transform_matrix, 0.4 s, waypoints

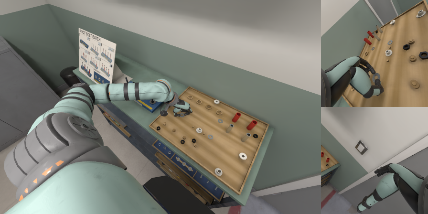R 405 -352 507, 0 0 -100, 100 0 0, 81, tips 13 -10 103, 18 89 104, 3 90 105. L 434 233 49, 0 0 -100, -73 68 0, 9, tips 15 -23 91, 15 -53 92, 6 -36 55. Base. Head 40 47. Camera 98 51 582, 45 44 -77, 64 -76 -6
right matrix: 0.001 1.000 -0.003 0.405 1.000 -0.001 0.002 -0.352 0.002 -0.003 -1.000 0.507; gripper: 0.081; thumb: 0.013 -0.010 0.103; index: 0.018 0.089 0.104; middle: 0.003 0.090 0.105
left matrix: -0.679 -0.734 -0.001 0.434 -0.734 0.679 0.001 0.233 -0.001 0.001 -1.000 0.049; gripper: 0.009; thumb: 0.015 -0.023 0.091; index: 0.015 -0.053 0.092; middle: 0.006 -0.036 0.055
base: 0.000 0.000 0.000
head: 0.701 0.819

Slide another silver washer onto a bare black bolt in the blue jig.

right matrix: 0.001 1.000 -0.003 0.405 1.000 -0.001 0.003 -0.351 0.003 -0.003 -1.000 0.507
left matrix: -0.441 -0.897 0.000 0.431 -0.897 0.441 -0.005 0.376 0.004 -0.002 -1.000 0.109; gripper: 0.000; thumb: 0.015 -0.027 0.089; index: 0.016 -0.049 0.090
